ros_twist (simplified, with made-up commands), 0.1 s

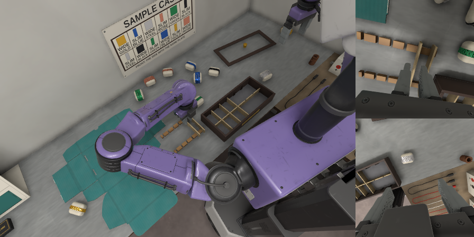R 411 -355 269, 0 0 -100, 0 -100 0, 94. L 406 166 57, 0 0 -100, 24 -97 0, 20. Base. Camera -12 357 846, 48 -17 -86, -48 -87 -10

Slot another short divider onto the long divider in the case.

right_twist: {linear: {x: 0.000, y: 0.000, z: 0.000}, angular: {x: 0.00, y: 0.00, z: 0.00}}
right_gripper: {position: 0.094}
left_twist: {linear: {x: 0.007, y: 0.004, z: -0.022}, angular: {x: 0.05, y: -0.06, z: -0.18}}
left_gripper: {position: 0.020}
cmd_vel: {linear: {x: 0.000, y: 0.000}, angular: {z: 0.00}}
